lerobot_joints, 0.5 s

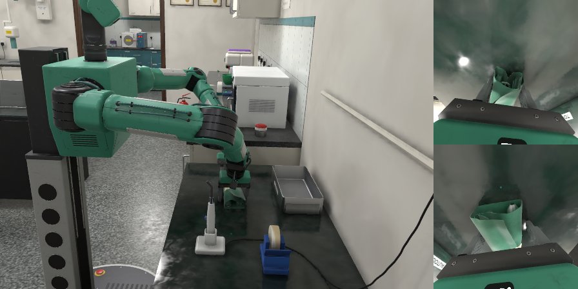R joints 88 12 -120 92 93 -44 -18, 528 57 776, -3 28 -96, -100 -10 1, 88. L joints 84 53 -117 107 92 -40 -36, 518 211 775, 4 -41 -91, 100 9 0, 53. Torso joints 628. Base. Camera 495 -1203 1421, -3 95 -32, 100 4 3
{"right_j1.pos": 88.0, "right_j2.pos": 11.9, "right_j3.pos": -119.9, "right_j4.pos": 92.0, "right_j5.pos": 92.5, "right_j6.pos": -44.0, "right_j7.pos": -17.8, "right_grip.pos": 80, "left_j1.pos": 84.1, "left_j2.pos": 52.8, "left_j3.pos": -117.3, "left_j4.pos": 106.9, "left_j5.pos": 91.6, "left_j6.pos": -40.0, "left_j7.pos": -36.3, "left_grip.pos": 48, "t1.pos": 628.4, "forward.pos": 0.0, "left.pos": 0.0, "turn_left.pos": 0.0}

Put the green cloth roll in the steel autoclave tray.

{"right_j1.pos": 88.1, "right_j2.pos": 11.7, "right_j3.pos": -120.0, "right_j4.pos": 92.1, "right_j5.pos": 91.9, "right_j6.pos": -43.8, "right_j7.pos": -17.1, "right_grip.pos": 80, "left_j1.pos": 83.9, "left_j2.pos": 52.6, "left_j3.pos": -117.3, "left_j4.pos": 106.7, "left_j5.pos": 92.0, "left_j6.pos": -39.9, "left_j7.pos": -36.6, "left_grip.pos": 36, "t1.pos": 628.2, "forward.pos": -0.1, "left.pos": 0.0, "turn_left.pos": 0.0}
